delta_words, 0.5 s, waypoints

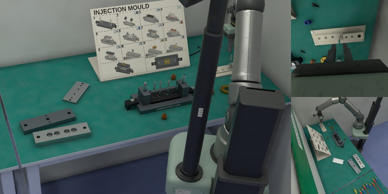R 451 1060 1757, 0 100 0, 92 0 38, 19. Base. Camera 1173, 4 61 79, 100 -7 0

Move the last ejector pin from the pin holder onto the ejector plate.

R down 37 tipaway 0
